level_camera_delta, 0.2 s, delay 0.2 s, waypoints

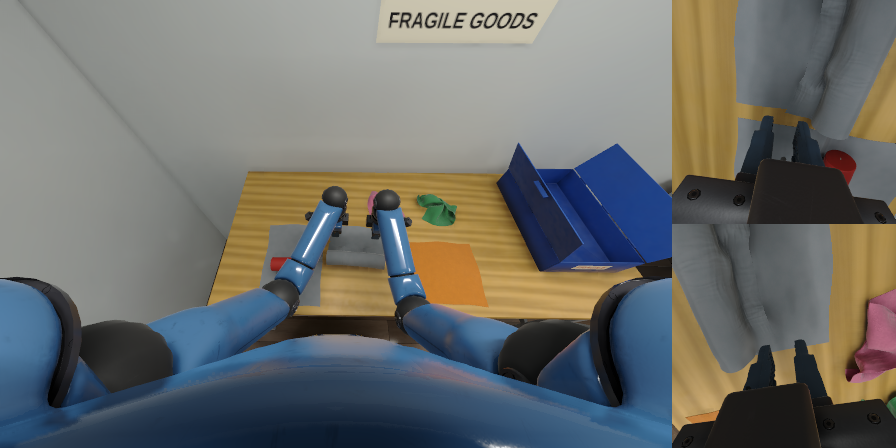R 153 754 431, 1 100 9, 6 -9 99, 24. L -1 751 440, 1 100 8, -7 8 -99, 24. Base. Head 0 58. Camera 866, 0 85 53, 100 0 0

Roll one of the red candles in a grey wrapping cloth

R498500498501504502536 L495500498500500500500 B500500500
